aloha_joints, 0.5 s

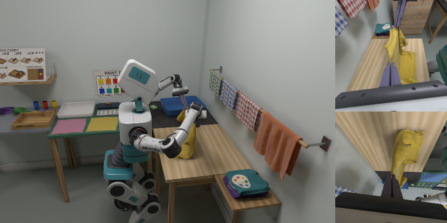R joints 129 58 -97 107 -49 66 -22, 440 -112 287, 24 66 -71, -95 30 -4, 2. L joints 97 57 -58 106 118 -82 -17, 438 128 278, 21 -67 -71, -97 -26 -5, 2. Torso joints 210. Base. Camera -12 -1416 1024, 17 88 -44, 98 -18 2
[1.692, 0.991, -1.008, 1.859, 2.064, -1.423, -0.302, 0.02, 2.247, 1.012, -1.684, 1.866, -0.850, 1.157, -0.378, 0.02, 0.210, 0.000, 0.000, 0.000]

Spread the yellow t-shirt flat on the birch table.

[1.571, 0.880, -1.098, 1.700, 1.879, -1.369, -0.466, 0.00, 2.060, 0.879, -1.745, 1.694, -0.974, 1.076, -0.533, 0.04, 0.210, 0.000, 0.000, 0.000]
